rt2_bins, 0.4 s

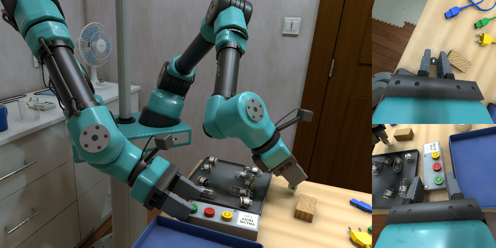R 745 -88 923, 64 65 -41, 72 -70 0, 49. L 766 170 938, 35 61 -71, 87 -50 0, 18. Camera 1161 -317 1253, -84 43 -34, 45 89 4

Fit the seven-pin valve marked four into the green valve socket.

0 128 128 128 128 128 128 148 128 126 136 128 128 122 255
